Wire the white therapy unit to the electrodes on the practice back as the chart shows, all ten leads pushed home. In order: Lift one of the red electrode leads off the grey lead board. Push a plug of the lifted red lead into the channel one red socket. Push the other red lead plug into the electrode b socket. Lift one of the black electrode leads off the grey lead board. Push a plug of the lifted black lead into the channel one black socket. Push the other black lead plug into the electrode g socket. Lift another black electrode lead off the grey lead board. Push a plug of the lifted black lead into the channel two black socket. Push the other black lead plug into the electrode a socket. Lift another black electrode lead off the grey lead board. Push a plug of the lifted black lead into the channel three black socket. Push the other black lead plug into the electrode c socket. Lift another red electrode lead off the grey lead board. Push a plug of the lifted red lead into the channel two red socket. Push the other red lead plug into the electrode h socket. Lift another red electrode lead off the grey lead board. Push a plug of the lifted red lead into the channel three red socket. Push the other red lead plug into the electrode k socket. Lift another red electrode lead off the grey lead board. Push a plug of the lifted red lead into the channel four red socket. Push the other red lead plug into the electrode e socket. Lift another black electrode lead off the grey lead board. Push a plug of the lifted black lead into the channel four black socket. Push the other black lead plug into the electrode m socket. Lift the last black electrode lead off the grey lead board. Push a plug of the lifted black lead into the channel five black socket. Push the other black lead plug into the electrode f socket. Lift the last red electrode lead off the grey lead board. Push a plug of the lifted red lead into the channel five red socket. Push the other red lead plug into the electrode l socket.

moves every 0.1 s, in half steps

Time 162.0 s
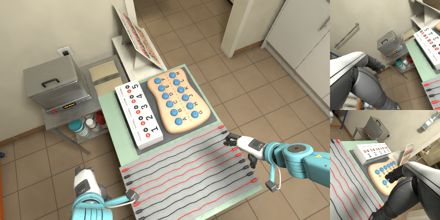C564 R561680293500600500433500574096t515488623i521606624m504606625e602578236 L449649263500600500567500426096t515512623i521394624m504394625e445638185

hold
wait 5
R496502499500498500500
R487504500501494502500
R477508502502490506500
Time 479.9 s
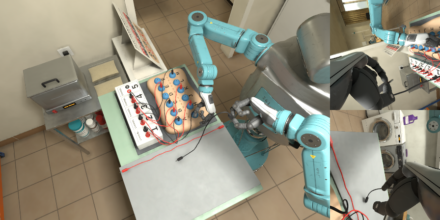C564 R533719343451580467556500417017t515524624i515570625m506543574e532673448 L546646314416554495506500400001t518466607i520444608m507455563e615670255

R531510426 L487462494
R525514436 L485470494
R516522448 L485474493
R510526456 L485474493
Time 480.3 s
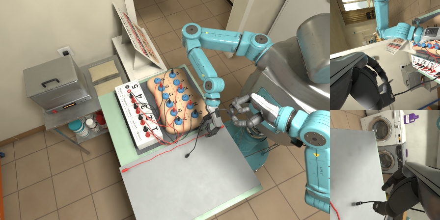C564 R539722329450580467556500417017t515524624i515570625m506543574e525676432 L543639312416554495506500400001t518466607i520444608m507455563e614665258

R506530462500500500500e491514455 L487472494
R500532464e493514460 L490470497
R498532465e495518461 L495468498
R498532465 L497470499
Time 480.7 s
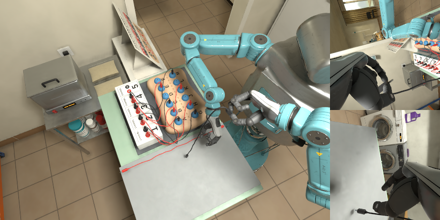C564 R539729321450580467556500417017t515524624i515570625m506543574e523680422 L541633311416554495506500400001t518466607i520444608m507455563e612660260

R497530467 L498476501
R496524470 L500484500
R497518478 L500492500
R497510486
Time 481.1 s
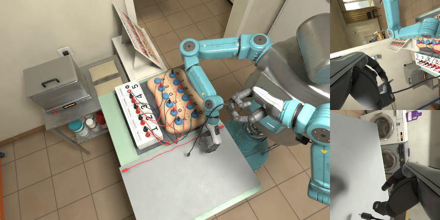C564 R538734314450580467556500417017t515524624i515570625m506543574e523683416 L541629311416554495506500400001t518466607i520444608m507455563e612657261

R500506494
hold
hold
hold
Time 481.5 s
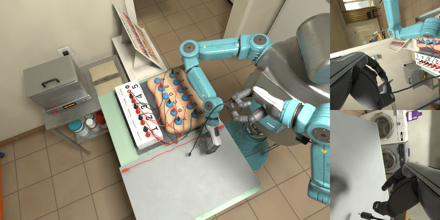C564 R538735313450580467556500417017t515524624i515570625m506543574e523684415 L541629311416554495506500400001t518466607i520444608m507455563e612657261

hold
hold
hold
Lt502490495i501510493
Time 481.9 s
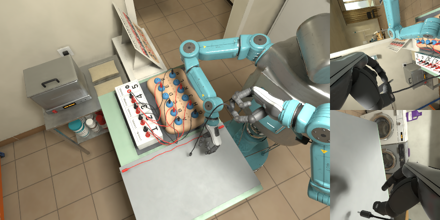C564 R538735313450580466556500417017t515524624i515570625m506543574e523684415 L541629311416554495506500400001t518466607i520444608m507455563e612657261

hold
hold
hold
hold
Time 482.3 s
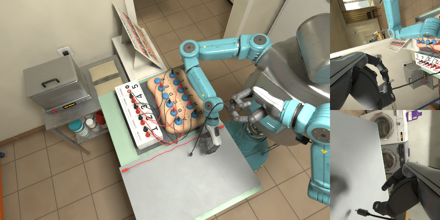C564 R538735313450580467556500417017t515524624i515570625m506543574e523684415 L541629311416554495506500400001t519466607i524445607m507455563e612657261

hold
hold
hold
hold
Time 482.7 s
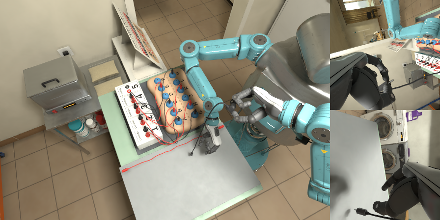C564 R538735313450580467556500417017t515524624i515570625m506543574e523684415 L541629311416554495506500400001t519466607i524445607m507455563e612657261

hold
hold
hold
Lt502490495i497510493
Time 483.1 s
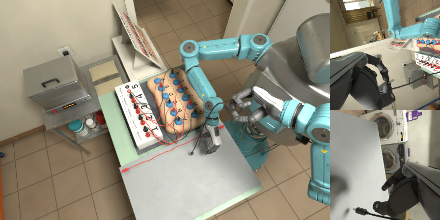C564 R538735313450580467556500417017t515524624i515570625m506543574e523684415 L541629311416554495506500400001t519466607i524445607m507455563e612657261

hold
hold
hold
Lt503489495
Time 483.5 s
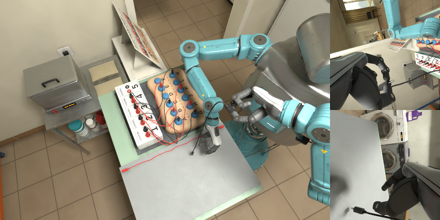C564 R538735313450580467556500417017t515524624i515570625m506543574e523684415 L541629311416554495506500400001t519466607i525446607m507455563e612657261

hold
hold
hold
hold
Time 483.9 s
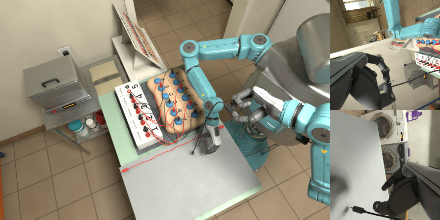C564 R538735313450580467556500417017t515524624i515570625m506543574e523684415 L541629311416554495506500400001t519466607i526446607m507455563e612657261

hold
hold
hold
hold
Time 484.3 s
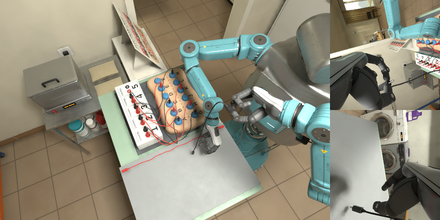C564 R538735313450580467556500417017t515524624i515570625m506543574e523684415 L541629311416554495506500400001t519466607i526446607m507455563e612657261

hold
hold
hold
hold
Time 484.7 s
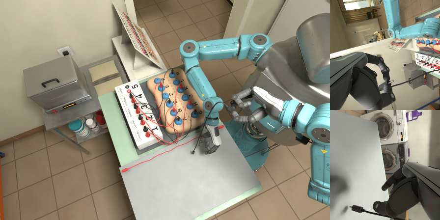C564 R538735313450580467556500417017t515524624i515570625m506543574e523684415 L541629311416554495506500400001t519466607i526446607m507455563e612657261

hold
Lt503489493i495509494
hold
hold
hold
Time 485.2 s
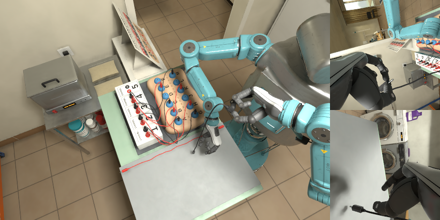C564 R538735313450580467556500417017t515524624i515570625m506543574e523684415 L541629311416554495506500400001t519466607i524445607m507455563e612657261

hold
hold
R492502503500510500500
R487506505500522500500
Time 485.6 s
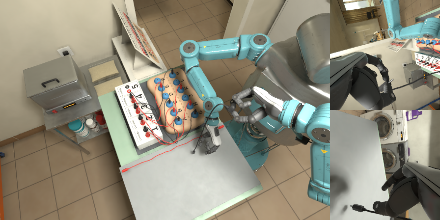C564 R538735314449580468554500416017t515524624i515570625m506543574e523684415 L541629311416554495506500400001t519466607i524445607m507455563e612657261

R483512506499528498500
R479516507499530498500
R478522503500524500500
R479530501500516500500
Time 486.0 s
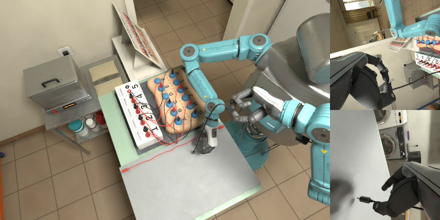C564 R533738315445580478536500407017t515524624i515570625m506543574e524690414 L541629311416554495506500400001t519466607i524445607m507455563e612657261

R482538496
R483540493
R485536494
R488530496
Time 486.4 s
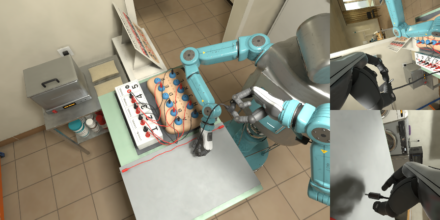C564 R530746314444581480533499406017t515524624i515570625m506543574e525694414 L541629311416554495506500400001t519466607i524445607m507455563e612657261

R493516498
R498506501
hold
hold
R499500498t500502500i500497500
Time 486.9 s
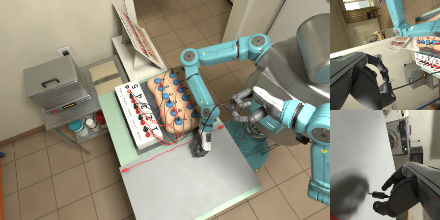C564 R529748314444580480533499406017t515524624i515570625m506543574e525695414 L541629311416554495506500400001t519466607i524445607m507455563e612657261

Rt500504500i500495500
R499500498
Rt500503500i500495500
Rt500503500i500495500
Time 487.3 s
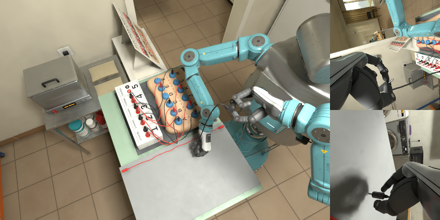C564 R529748314444580480533500406012t515528624i515565626m506543574e525695413 L541629311416554495506500400001t519466607i524445607m507455563e612657261

Rt500503500i500495500
Rt500503500i500494500
Rt500503500i501494500
Rt500503500
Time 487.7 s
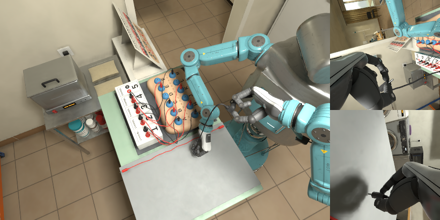C564 R529748314444580480533499406005t515531624i516559626m506543574e525695413 L541629311416554495506500400001t519466607i524445607m507455563e612657261

Rt500503501
Rt500504500
Rt500503499i500494498
Rt501509497i502488496m501500497
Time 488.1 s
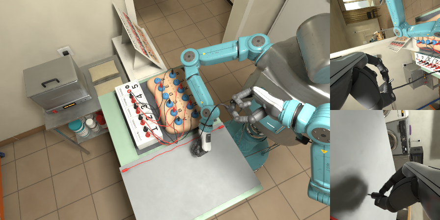C564 R529748314444580480533499406002t515533625i516557626m506543574e525695413 L541629311416554495506500400001t519466607i524445607m507455563e612657261

Rt501514495i503482493
R500498500t501518493i503482492m500500497 Lt503487493i497511494
R499488503t502520492i503481491m500500497 Lt503486492i497512493
R496474508t502521492i503479491m500500497e494478508
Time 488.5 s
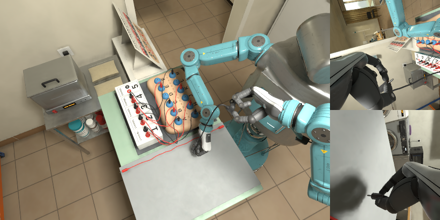C564 R529747314444580480533500406001t515533624i516554625m506543570e525695414 L541629311416554495506500400001t520466607i522445608m507455563e612657261

R494454515t503521492m500500497e493464515 L499504503
R492436520m500500497e493456522 L498510505501502502500i500512493
R480430528498502501500e495454534 L492520507501506502500
R467438539500504500500m500500497 L489528510501508502500
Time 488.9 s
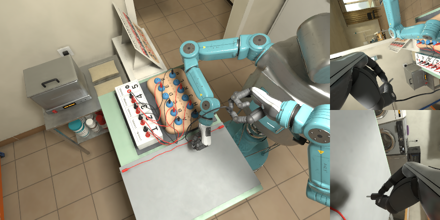C564 R526735318444580480533499405000t514534623i518555626m506544567e524686419 L540631312415553496504500400001t521466607i519445607m507455563e612659261

R451454553500508500500 L484536516501510504500i502510495
R438468564500510500500 L481544519501512504500
R427476570498512501500t504520493m500501498 L480550522501512504500
R424478573498514501500 L478554522501514504500
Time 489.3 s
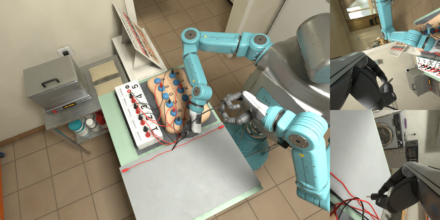C564 R514728331442580483526498403000t514534623i518555626m506544564e526680433 L536640316414551504496501400001t521466607i519445608m507455563e609667261

R422478574500514500500 L478554522501514504500e501536496
R422480574500512500500 L478554522503514503500e502530495
R424480575500512500500 L477554521504514505500e498536501
R424480575500514500500t505520493 L478554522502514506500e493544509
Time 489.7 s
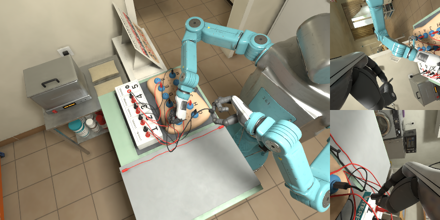C564 R497723347441580488517498401001t514534624i518555626m506545563e531677447 L532651322413548514486503401001t521466607i519445608m507455563e609675261

R424480573500514500500 L478554522501514504500
R424480573498514501500 L478554522501514504500
R424478573498514501500 L478554522501514504500
R424478573498512501500 L478554522501514504500
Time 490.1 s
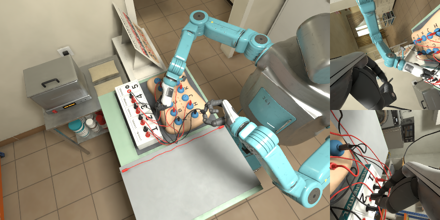C564 R481719364440580493507497400001t515534624i518555626m506545563e536675455 L527663327414545523476503403001t521466607i519445608m507455563e607684265

R424480573500512500500 L478554522502514506500
R422480576500514500500 L476554521502512506500
R424480575500514500500t505521492e505490507 L477554521501512504500
R424480575498514501500 L478554522501514504500t500486492i502510494
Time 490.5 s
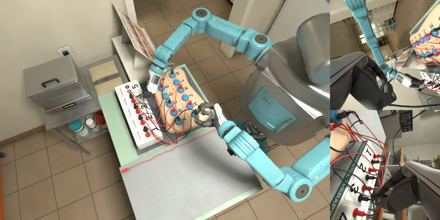C564 R465714380440580498498496400001t515534624i518555626m506545563e538674459 L522674332415542532466503406001t521466607i519445608m507455563e605693269

R424482573498512501500 L478554522501514504500
R426492572500510500500 L476554523501514504500
R429504569501508502500t502521492i503477489 L476554523501514504500
R434520565501506502500 L478552522502514506500
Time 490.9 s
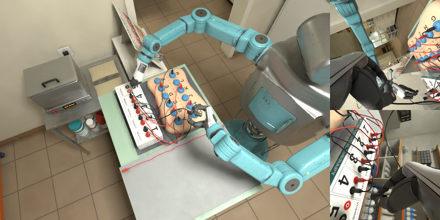C564 R449713395440580502490495401001t516534624i518555626m506545563e537674457 L517686337418539542456503410001t520466607i519445608m507455563e603698276

R443532556 L480550522502512506500e491510522
R456544543 L479548520501510504500e492500513
R475548526 L482540517501510502500e491494511
R489548512 L488532513501508502500e491492510
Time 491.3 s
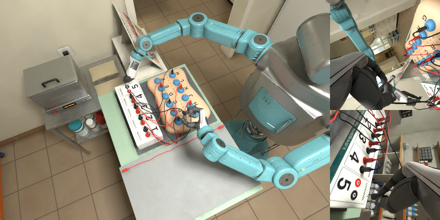C564 R440721405440580503489495401001t515534624i516555625m506545563e535678453 L513696342421536549448503414001t520466607i519444608m507455563e601700280

R497536503 L491522510501506502500e496490506
R500524500 L495514504e496492501
R500512500 L496506501
hold
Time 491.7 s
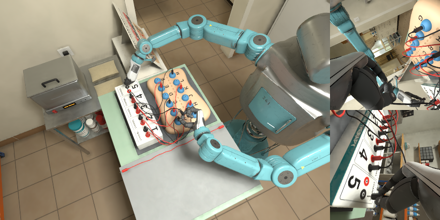C564 R439727405440580503489495401001t515534624i516555625m506545563e534680452 L512699343422535551446503416001t520466607i519444608m507455563e600698281

hold
hold
R500506500492500496500
R498512501487500494500
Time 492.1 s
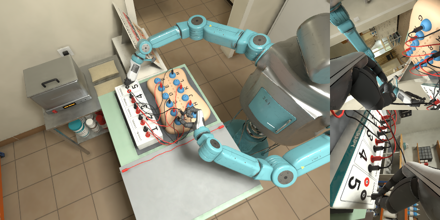C564 R439728405441581500489492401001t515534624i516555625m506545563e534680452 L512699343422535551446503416001t520466607i519444608m507455563e600698281

R498514501490500495500
R499510498
R500508500
R500506500
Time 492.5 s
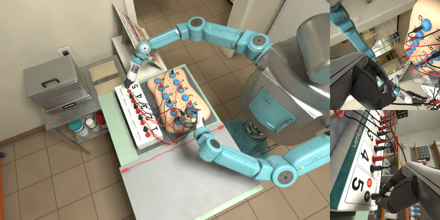C564 R439730405442581498489489401001t515534624i516555625m506545563e534682451 L512699343422535551446503416001t520466607i519444608m507455563e600698281

R500506500 Lt499486492i502511493
hold
hold
hold
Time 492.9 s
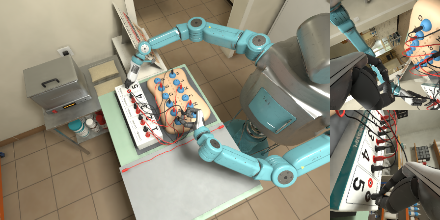C564 R439730405442581498489489401001t515534624i516555625m506545563e534682451 L512699343422535551446503416001t518466607i524445608m507455563e600698281

hold
hold
hold
R500508500
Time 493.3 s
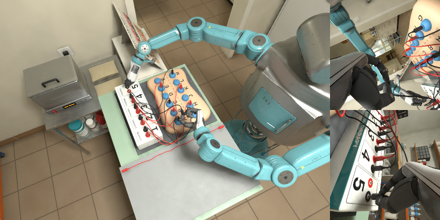C564 R439730405442581498489489401001t515534624i516555625m506545563e534682451 L512699343422535551446503416001t518466607i524445608m507455563e600698281

R499514503497500499500t504528488i506471485
R499520503t504530487i506469483 Lt503487492i498512492
R499522503
R501524504t505530487
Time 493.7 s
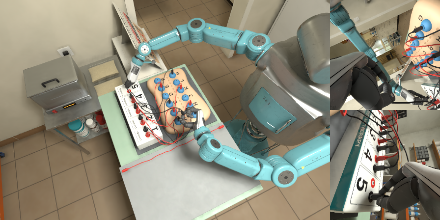C564 R439733405442581496489487401000t512535623i517555626m506545563e534683451 L512699343421535551446503416001t519466606i518444608m507455563e600698281

R500526506 Lt502487493i502511492
hold
hold
R499510503 Li498512491
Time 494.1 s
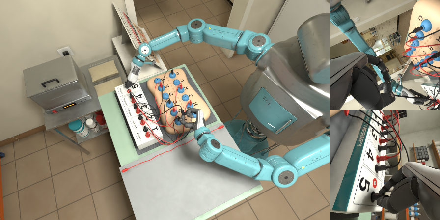C564 R439734405442581496489487401000t512535623i517555626m506545563e534684451 L512699343421535551446503416001t519466606i525445608m507455563e600698281

R498504501
R498502501
hold
Rt506531487i506468483 L500500500
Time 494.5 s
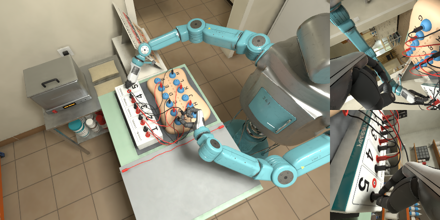C564 R439733405442582497489488401000t512535624i517554625m506545563e534684451 L512699343422535551446503416001t519466607i520444608m507455563e600698281

hold
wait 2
Rt505523491i504478489m500500502
Rt504506497i501497497m500500504
Rt503494500i499511499m500499509
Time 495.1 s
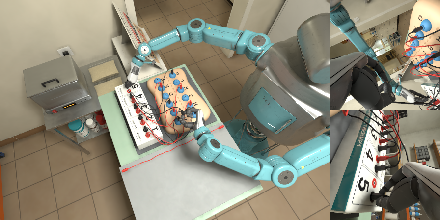C564 R439733405442582497489488401001t513534624i517556625m506544566e534684451 L512699343422535551446503416001t519466607i520444608m507455563e600698281

Rt503492501i498513500m500499508
Rt503491501i498514500
R500500500t501494501i499507501
Rt500498500i500501500m500500502
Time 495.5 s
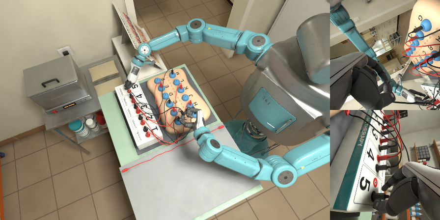C564 R439734405442582497489488401016t516525625i515569625m506543573e534684451 L512699343422535551446503416001t519466607i520444608m507455563e600698281

Rt499500500
R502494499
R504486501
R507472502t500501500e504480511
R509460501
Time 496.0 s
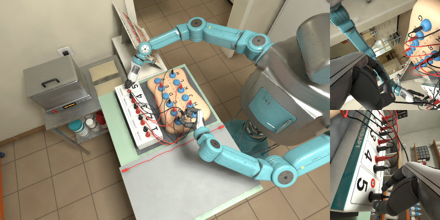C564 R440731405442582497489488401015t515526625i515568625m507543574e534682452 L512699343422535551446503416001t519466607i520444608m507455563e600698281

R511444501
R515430499
R520418495
R528416490499500498500
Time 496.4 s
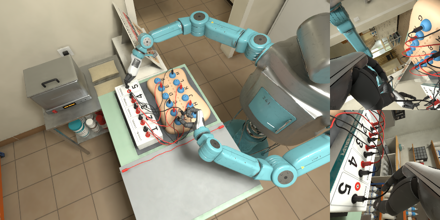C564 R443717405442582497489488401014t515526624i515568625m507543574e537677456 L512699343422535551446503416001t519466607i520444608m507455563e600698281

R542424475499498496500
R555438458500498494500
R568450445500498494500
R576456438500498494500
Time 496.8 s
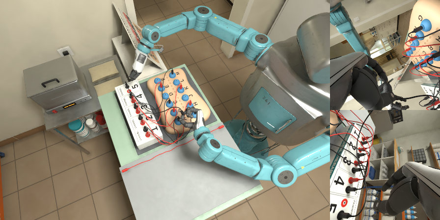C564 R454703397445583496489488401014t515526624i515568625m507543574e540673461 L512699343422535551446503416001t519466607i520444608m507455563e600698281

R578458437499498492500
R579458435499498492500
R579458435499498492500
R579458435499498492500e495482491 Le499500498
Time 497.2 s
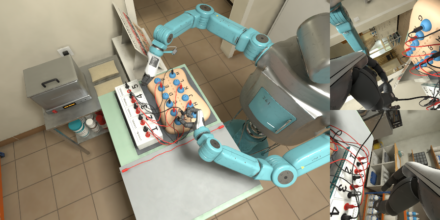C564 R471694383449586496490489401014t515526624i515568625m507543574e541671461 L512699343422535551446503416001t519466607i520444608m507455563e600698281

R578460433499496490500e489480487
R576458433497496491500e486480479
R577460435499498492500
R580460436499498492500
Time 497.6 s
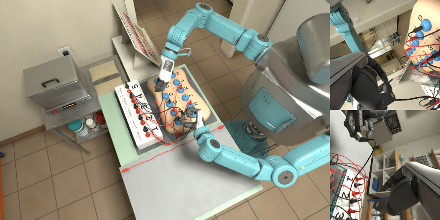C564 R488685369455589494491489401014t515526624i515568625m507543574e538667457 L512699343422535551446503416001t519466607i520444608m507455563e600698281

R579458435499498492500
R576458433499498492500
R577458435499496492500e479464452
R578462437499496492500e483460451
